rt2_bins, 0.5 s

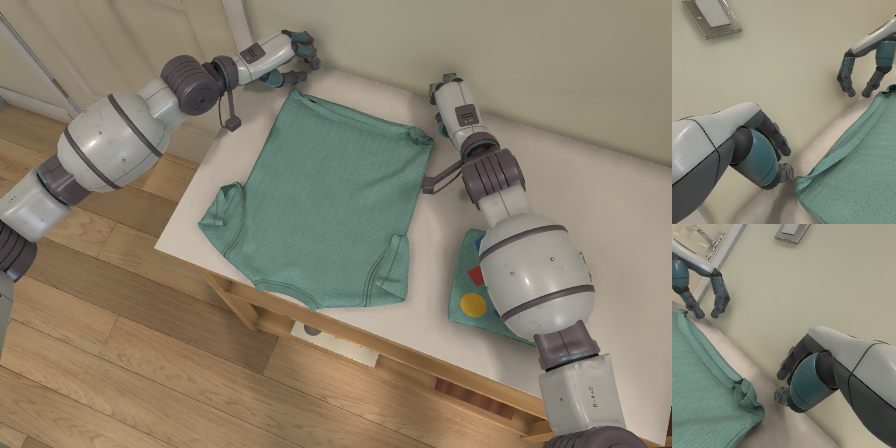R 1006 -89 816, 49 32 -81, 69 43 58, 14, tips 21 41 154, 30 75 155, 6 75 155. L 996 197 817, 51 -30 -80, -70 40 -59, 14, tips 21 -41 153, 30 -75 154, 6 -75 154. Base. Camera 360 -210 1743, 34 21 -92, 40 -91 -6

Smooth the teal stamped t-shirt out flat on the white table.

0 127 128 131 127 129 126 224 128 128 128 128 128 128 128 128 128 127 128 130 128 130 127 224 128 128 128 128 128 128 128 128 128 128 128 128
